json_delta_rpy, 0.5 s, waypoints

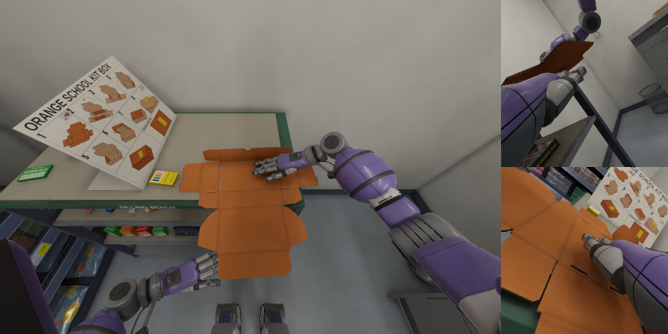R 472 -106 865, 2 22 -98, 7 97 22, 25, tips 55 104 74, 27 143 97, 14 144 110, -17 143 100. L 183 119 771, 25 -57 -78, -31 72 -63, 29, tips 54 -104 75, 27 -143 97, 4 -153 102, -17 -145 98. Base. Head 0 52. Camera 121 -1 1384, 62 0 -79, 0 -100 0

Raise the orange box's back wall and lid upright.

{"right": {"position": {"x": 1.3, "y": -0.2, "z": -25.8}, "rotation": {"roll": -2.4, "pitch": 0.6, "yaw": -0.7}, "grip": 0.16, "thumb": {"thumb_x": 0.4, "thumb_y": 0.1, "thumb_z": 0.4}, "index": {"index_x": -0.2, "index_y": 0.0, "index_z": 0.0}, "middle": {"middle_x": -12.5, "middle_y": -5.7, "middle_z": 6.0}, "ring": {"ring_x": -0.1, "ring_y": 2.0, "ring_z": -3.0}}, "left": {"position": {"x": 10.6, "y": -51.6, "z": 38.7}, "rotation": {"roll": 1.2, "pitch": 0.5, "yaw": 0.1}, "grip": 0.31, "thumb": {"thumb_x": 2.5, "thumb_y": 0.7, "thumb_z": -0.1}, "index": {"index_x": 0.1, "index_y": -0.1, "index_z": -0.1}, "middle": {"middle_x": -0.1, "middle_y": -0.1, "middle_z": -0.1}, "ring": {"ring_x": 0.1, "ring_y": -0.1, "ring_z": -0.1}}, "base": {"forward": -0.1, "left": 0.2, "turn_left": 0.0}, "head": {"pan": 0.2, "tilt": -0.1}}
